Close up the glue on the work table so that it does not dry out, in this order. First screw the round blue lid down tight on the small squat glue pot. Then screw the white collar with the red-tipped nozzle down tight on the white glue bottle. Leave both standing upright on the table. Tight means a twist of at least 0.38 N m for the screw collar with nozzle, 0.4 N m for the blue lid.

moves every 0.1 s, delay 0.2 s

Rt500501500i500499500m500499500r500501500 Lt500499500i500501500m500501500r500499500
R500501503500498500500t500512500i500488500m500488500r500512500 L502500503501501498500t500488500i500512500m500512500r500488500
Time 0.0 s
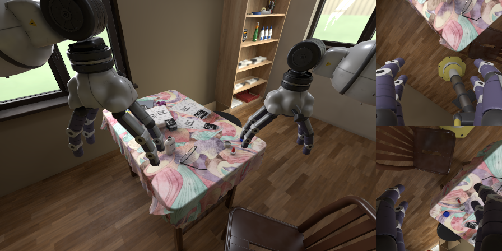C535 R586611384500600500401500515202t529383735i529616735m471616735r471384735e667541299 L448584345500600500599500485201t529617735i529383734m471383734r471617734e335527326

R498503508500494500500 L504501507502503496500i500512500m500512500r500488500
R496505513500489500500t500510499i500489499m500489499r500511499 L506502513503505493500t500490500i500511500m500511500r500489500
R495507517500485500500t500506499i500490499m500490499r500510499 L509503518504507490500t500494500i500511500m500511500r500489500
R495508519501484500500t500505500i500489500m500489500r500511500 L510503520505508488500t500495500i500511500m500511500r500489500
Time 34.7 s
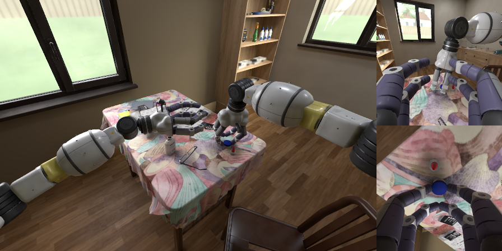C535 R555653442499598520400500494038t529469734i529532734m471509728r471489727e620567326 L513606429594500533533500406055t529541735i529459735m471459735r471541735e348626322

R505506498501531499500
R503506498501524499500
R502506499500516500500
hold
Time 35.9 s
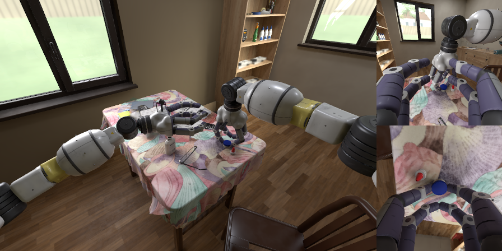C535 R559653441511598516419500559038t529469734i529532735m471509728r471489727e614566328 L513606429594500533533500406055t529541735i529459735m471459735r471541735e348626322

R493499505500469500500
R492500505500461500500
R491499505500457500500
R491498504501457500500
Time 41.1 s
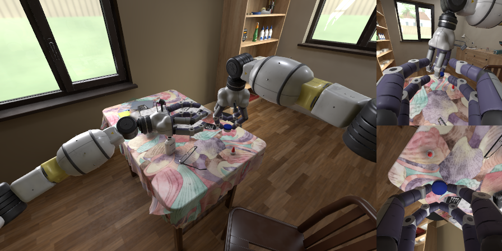C535 R553624448499598521400500492038t529469734i529533735m471509728r471489727e612552327 L513606429594500533533500406055t529541735i529459735m471459735r471541735e348626322

R494460498499465500500i499454480 L542513510
R495465497500469500500i499454480 L540513510
R495472497500476500500i499454480 L531511507
R497480498500483499500i499454480 L521508505
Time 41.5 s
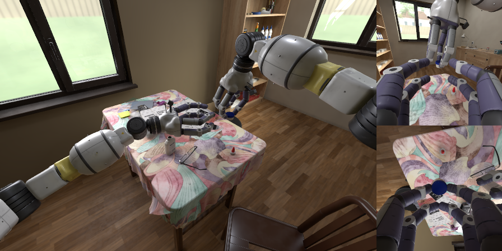C535 R550605446487598516420499440038t529469734i529533735m471509728r471489727e608544327 L526610432595500532532500405055t529541735i529459735m471459735r471541735e362630328

R498489499500491499500t500532487i499454480 L509504503
Ri499454480
Ri499454480
Ri499454480 L500500500
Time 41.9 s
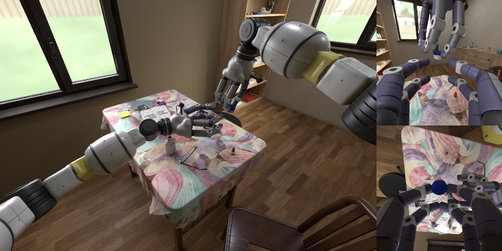C535 R548598445484598513435499424038t529469734i529533735m471509728r471489727e604541327 L534612434594500533533500406055t529541735i529459735m471459735r471541735e367631329

Ri499454480
Ri499454480
Ri499454480 L503500501
Ri499454480 L517500505
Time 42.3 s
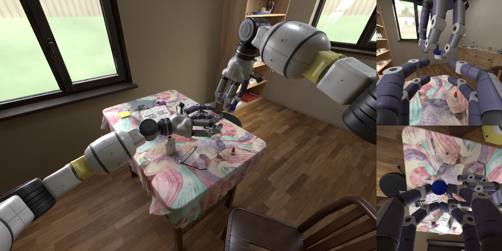C535 R548598445484598513435500424038t529469734i529533735m471509728r471489727e605541327 L534612434594500533533500406055t529541735i529459735m471459735r471541735e366630330

Ri499454480 L533500510e528495514
Ri499454480 L542501513e536493517
Ri499454480 L540501513
Ri499454480 L524500508
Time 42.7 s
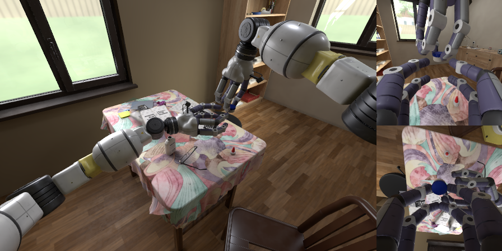C535 R548598445484598513435500424038t529469734i529533735m471509728r471489727e604541327 L545612438595500532532500405055t529541735i529459735m471459735r471541735e377629334

Ri499454480
R500500500i499454480
Ri499454481 Lt500494500i500506500m500506500r500494500
R501500500500499501500i499454481 Lt500488500i500512500m500512500r500488500
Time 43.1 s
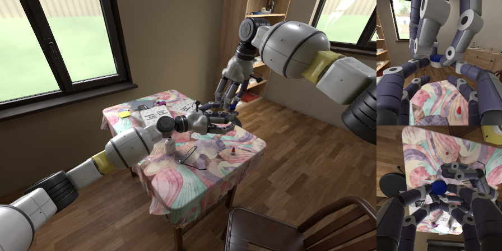C535 R548598445484598513435500424038t529469734i529533735m471509728r471489727e604541328 L552612440594500533533500406055t529541735i529459735m471459735r471541735e384628336

Ri499454480 Lt500488500i500512500m500512500r500488500
R500500500500500500500i499454480 Lt500488500i500512500m500512500r500488500
Ri499454480 Lt500500499i500499500m500512500r500488500
Ri498454480 Lt500501499m500512500r500488500
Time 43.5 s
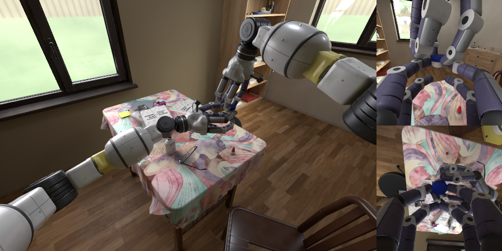C535 R548598445484598513435499424038t529469734i529533735m471509728r471489727e605541327 L552612440594500533533500406037t529530736i529467736m471472735r471528735e383628337

Ri498454480 Lt500487495i500519493m500512495r500488495
Ri498454480 Lt500475491i500535486m500523487r500477487
Ri498454480 Lt500467487i500547480m500532481r500468481
Ri498454480 Li500546480m500525487r500475487
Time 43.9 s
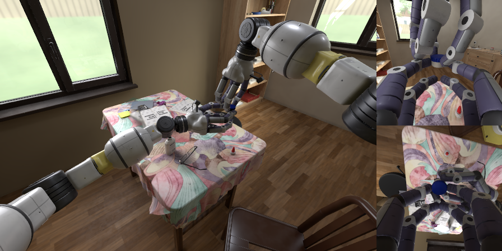C535 R548598445484598513435500424038t529469734i529533735m471509728r471489727e605541327 L552612440594500533533500406034t529528734i529468735m471489730r471511730e383628337

Ri498454480
Ri498454480 Lm500523488r500477488
Ri498454480
Ri498454480
R501500500500503500500i498454480
R501500501500506500500i498454480
R502500501500508500500i498454480
